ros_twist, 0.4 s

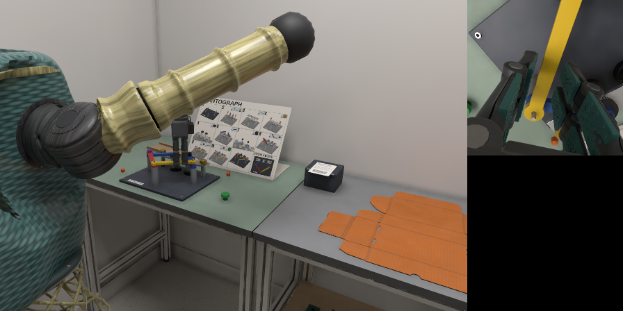R 573 -134 113, 1 0 -100, 83 56 0, 28. Base. Camera -446 -786 563, 86 37 -34, 41 -91 3

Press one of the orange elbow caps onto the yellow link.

twist: {linear: {x: 0.036, y: -0.025, z: 0.083}, angular: {x: 0.00, y: 0.00, z: 0.20}}
gripper: {position: 0.028}
cmd_vel: {linear: {x: 0.000, y: 0.000}, angular: {z: 0.000}}
